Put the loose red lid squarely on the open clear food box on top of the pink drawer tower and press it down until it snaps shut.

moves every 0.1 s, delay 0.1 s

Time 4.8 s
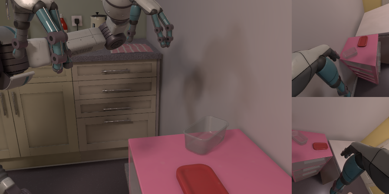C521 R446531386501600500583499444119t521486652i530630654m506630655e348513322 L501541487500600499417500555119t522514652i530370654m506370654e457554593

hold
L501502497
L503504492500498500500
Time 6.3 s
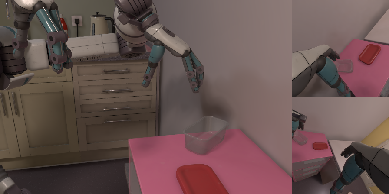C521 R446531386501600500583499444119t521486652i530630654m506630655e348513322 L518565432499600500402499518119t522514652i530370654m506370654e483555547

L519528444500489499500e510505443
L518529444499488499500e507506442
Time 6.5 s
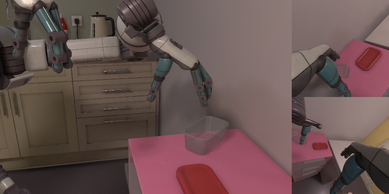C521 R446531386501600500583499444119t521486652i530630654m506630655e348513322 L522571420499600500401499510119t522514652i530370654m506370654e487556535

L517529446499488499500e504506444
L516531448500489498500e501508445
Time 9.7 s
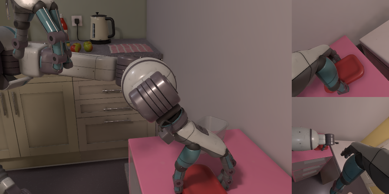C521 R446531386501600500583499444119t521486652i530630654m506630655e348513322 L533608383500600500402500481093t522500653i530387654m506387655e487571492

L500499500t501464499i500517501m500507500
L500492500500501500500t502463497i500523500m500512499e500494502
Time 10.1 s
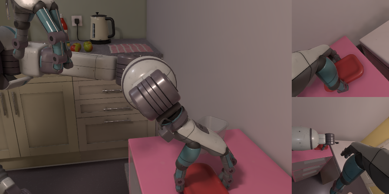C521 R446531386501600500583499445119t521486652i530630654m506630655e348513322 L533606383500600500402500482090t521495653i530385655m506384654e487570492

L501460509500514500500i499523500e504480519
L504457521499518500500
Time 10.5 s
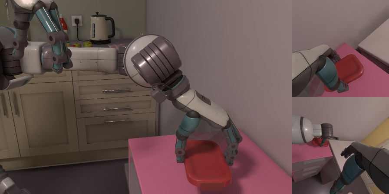C521 R446531386501600500583499445119t521486652i530630654m506630655e348513322 L534592387500600500400500500090t521496653i530385655m506384654e488562500

L513481554500521501500e500498564
L513491556500521501500e496501567
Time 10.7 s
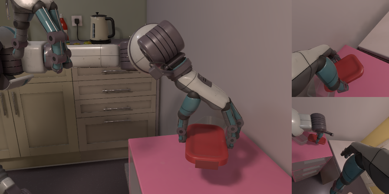C521 R446531386501600500583499444119t521486652i530630654m506630655e348513322 L537584400501600501402501520090t521496653i530385655m506385654e489561512

L513495556500521501500e492504566
L513501556500521501500e489508563
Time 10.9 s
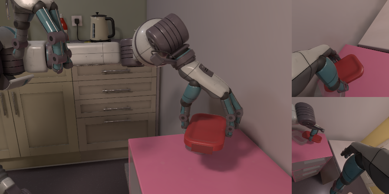C521 R446531386501600500583499444119t521486652i530630654m506630655e348513322 L540583411501600501406501535090t521496653i530385655m506385654e488561526

L513505553499520501500e487509558
L511512546500518501500
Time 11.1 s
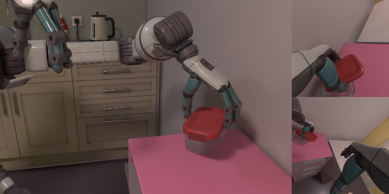C521 R446531386501600500583499445119t521486652i530630654m506630655e348513322 L541582420501600501411501546090t521496653i530385655m506385654e486562539

L509514537500515501500
L506515523500510501500
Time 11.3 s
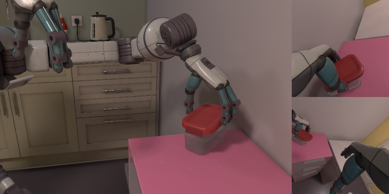C521 R446531386501600500583499445119t521486652i530630654m506630655e348513322 L544585432501600500420500560090t521496653i530385655m506385654e483564549

R500500499 L503512512500506501500
L501507503500503500500
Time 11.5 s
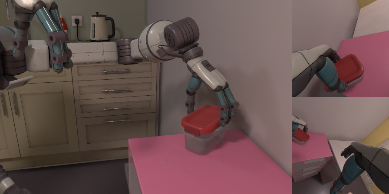C521 R446531386501600500583499444119t521486652i530630654m506630655e348513322 L545588436500600500423500564090t521496653i530385655m506385654e481566555

L500503501500501500500
hold
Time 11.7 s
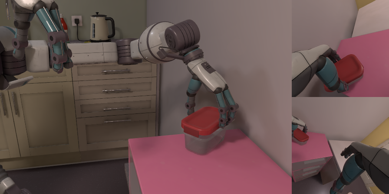C521 R446531386501600500583499445119t521486652i530630654m506630655e348513322 L545589437500600500425500566090t521496653i530385655m506385654e480567556

hold
hold
hold
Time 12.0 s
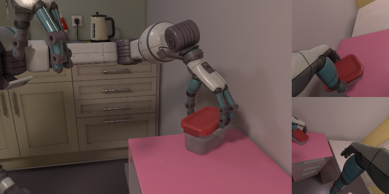C521 R446531386501600500583499445119t521486652i530630654m506630655e348513322 L545589437500600500425500566090t521496653i530385655m506385654e480567557

hold
L500500499
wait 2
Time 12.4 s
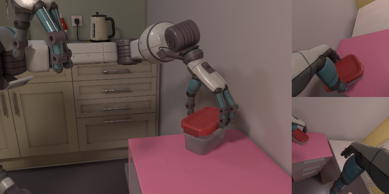C521 R446531386501600500583499444119t521486652i530630654m506630655e348513322 L545589437500600500425500566090t521496653i530385655m506385654e480567556

hold
L502505504497500499500
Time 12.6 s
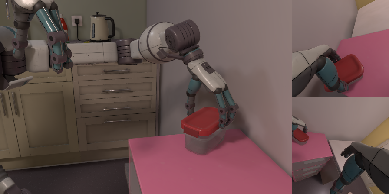C521 R446531386501600500583499444119t521486652i530630654m506630655e348513322 L545589437500600500425500566090t521496653i530385655m506385654e481567556

L502510507494499498500
R500500501 L502510506495499499500
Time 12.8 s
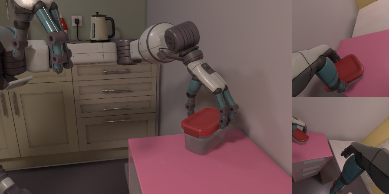C521 R446531386501600500583499445119t521486652i530630654m506630655e348513322 L546590437501600499425501566090t521496653i530385655m506385654e480567557

L501507502
L500503495499500500500
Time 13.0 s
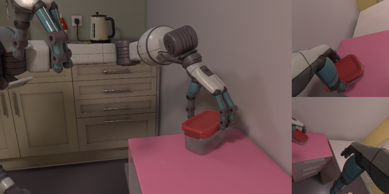C521 R446531386501600500583499444119t521486652i530630654m506630655e348513322 L546593439502600494424505565090t521496653i530385655m506385654e479569561

R500500499 L500502493
L500502494502500500500
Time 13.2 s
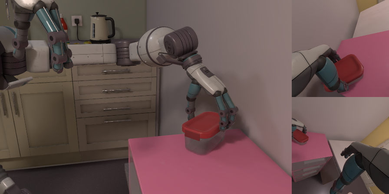C521 R446531386501600500583499445119t521486652i530630654m506630655e348513322 L546593437502600494424506565090t521496653i530385655m506385654e479569561

R499500500 L500504497504500501500
L500505499504500501500
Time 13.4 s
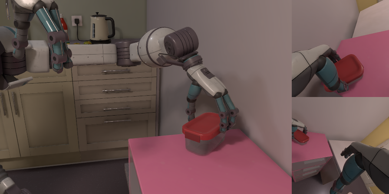C521 R446531386501600500583499445119t521486652i530630654m506630655e348513322 L546594436502600496424504565090t521496653i530385655m506385654e479570559

L501506500503500501500
L501507500502500501500
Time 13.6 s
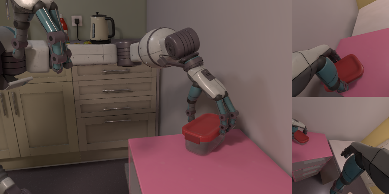C521 R446531386501600500583499445119t521486652i530630654m506630655e348513322 L546595437501600499424501565090t521496653i530385655m506385654e480569558

L500508499
L500511500
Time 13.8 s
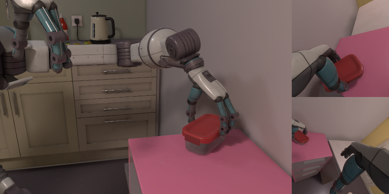C521 R446531386501600500583499444119t521486652i530630654m506630655e348513322 L546596436500600500424500565090t521496653i530385655m506385654e480570557

L500515500e499502502
L500517500e499503502
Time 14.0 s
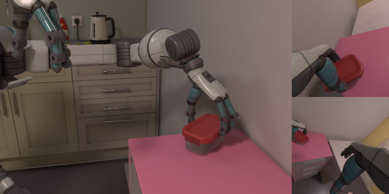C521 R445531386501600500583499444119t521486652i530630654m506630655e348513322 L546596436500600499424501565090t521495653i529385655m506384654e480570557

L500518500e499504502
L501518500e499505502
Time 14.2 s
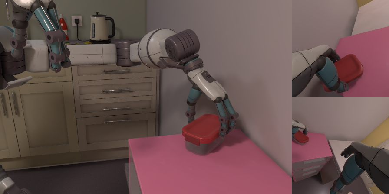C521 R445531386501600500583499444119t521486652i530630654m506630655e348513322 L546596436501600499424501565090t520495653i529385655m505384654e480569557

L501518500e499504502
hold
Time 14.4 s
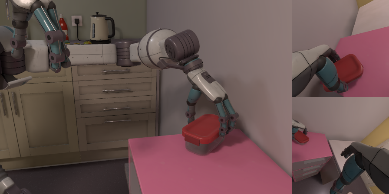C521 R445531386501600500583499444119t521486652i530630654m506630655e348513322 L546596436501600499424501565090t520496653i529385655m505384654e480570557

hold
L501509500
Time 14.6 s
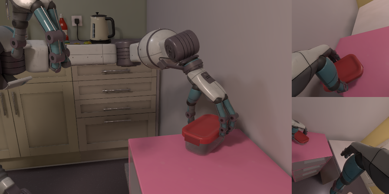C521 R445531386501600500583499444119t521486652i530630654m506630655e348513322 L546597436501600499424501565090t520495653i529385655m505384654e480570557

L501501500
L501496500
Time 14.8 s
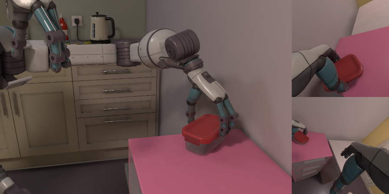C521 R445531386501600500583499444119t521486652i530630654m506630655e348513322 L546596436500600500424500565090t520495653i529385655m505384654e480569557

L500492500
L500492500
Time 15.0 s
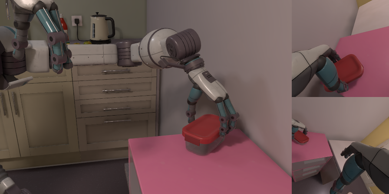C521 R446532386501600500583499445119t521486652i530630654m506630655e348513322 L546596436500600500424500565090t521496653i530385655m506384654e480569556

hold
R500500500
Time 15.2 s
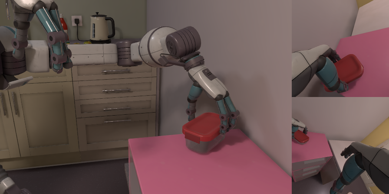C521 R446531386501600500583499445119t521486652i530630654m506630655e348513322 L546594436500600500424500565090t521496653i530385655m506384654e480569556

hold
hold
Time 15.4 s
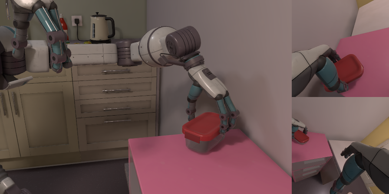C521 R446531386501600500583499444119t521486652i530630654m506630655e348513322 L546594436500600500424500565090t521496653i530385655m506384654e480569556

hold
L499499501
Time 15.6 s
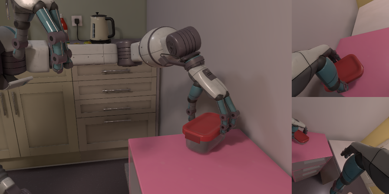C521 R446531386501600500583499444119t521486652i530630654m506630655e348513322 L546594436500600500424500565090t521496653i530385655m506384654e480569556

hold
L500499501
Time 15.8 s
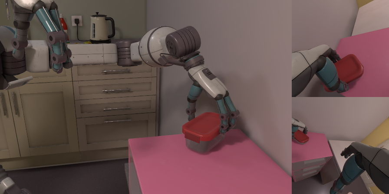C521 R446531386501600500583499444119t521486652i530630654m506630655e348513322 L546594437500600500424500565090t521496653i530385655m506384654e480569556

hold
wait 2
L500503500t501482500i500511501m500506500
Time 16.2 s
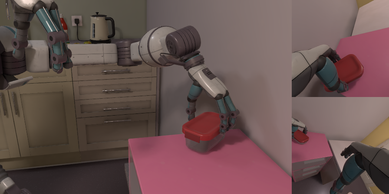C521 R446531386501600500583499444119t521486652i530630654m506630655e348513322 L546594437500600500424500565090t521496653i530385655m506384654e480569556

L500506500t500499500i500501500m500501500
L500506500t500501500i500499500m500499500
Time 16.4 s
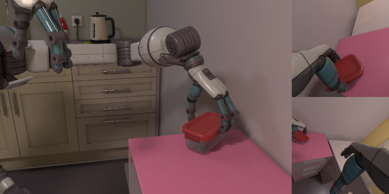C521 R446531386501600500583499444119t521486652i530630654m506630655e348513322 L546595437500600500424500565091t521496653i530385655m506384654e480569557

L500504500
Lt500499500i500499500m500499500
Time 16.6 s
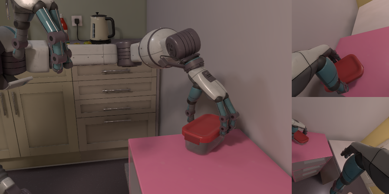C521 R446531386501600500583499444119t521486652i530630654m506630655e348513322 L546596437500600500424500565094t521498653i530384655m506383654e480569557

Lt500500501i500499500m500499500
Lt500504500i500495500m500495500
Lt501510500i500492500m500492500
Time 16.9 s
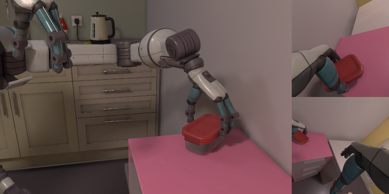C521 R446531386501600500583499444119t521486652i530630654m506630655e348513322 L546596437500600500424500565096t521499653i530383655m506382654e480569557

Lt501510499m500491500
Lt501506500i500496500m500496500
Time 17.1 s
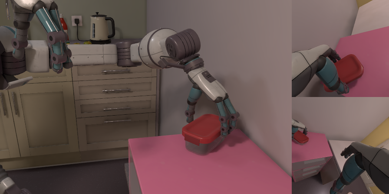C521 R446531386501600500583499444119t521486652i530630654m506630655e348513322 L546596437500600500424500565101t521501653i530379655m506380654e480569557

Li500499500
L500499500i500501500m500502500
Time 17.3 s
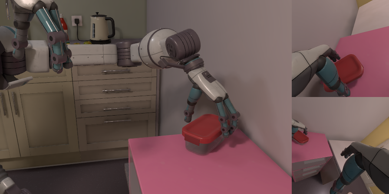C521 R446531386501600500583499444119t521486652i530630654m506630655e348513322 L546596437500600500424500565115t521509653i530374654m505374654e480570557

L500491500i500502500
L499481501
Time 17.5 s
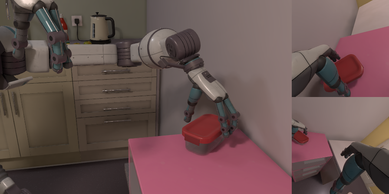C521 R446531386501600500583499444119t521486652i530630654m506630655e348513322 L546596437500600500424500565114t522509653i530375655m505374654e480569557

L497468503e501486499
L495459506e501482499
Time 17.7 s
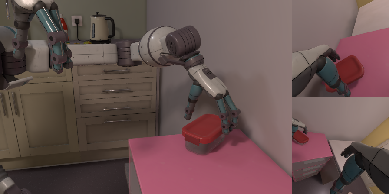C521 R446531386501600500583499445119t521486652i530630654m506630655e348513322 L546592437500600500424500565113t522509653i530376655m506375654e480568556

L491455510e499483503
L487458513e498485505
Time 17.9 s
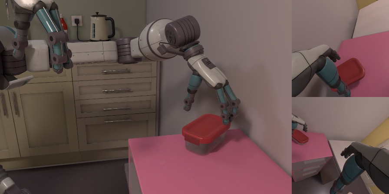C521 R446531386501600500583499445119t521486652i530630654m506630655e348513322 L545584438500600500424500565113t522509653i530376655m506375654e480565556

L487468515e496489510
L489478513
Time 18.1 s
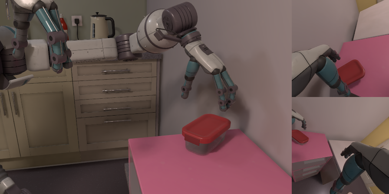C521 R446531386501600500583499444119t521486652i530630654m506630655e348513322 L542575441500600500424500565113t522509653i530376655m506375654e480561558

L494490508
hold
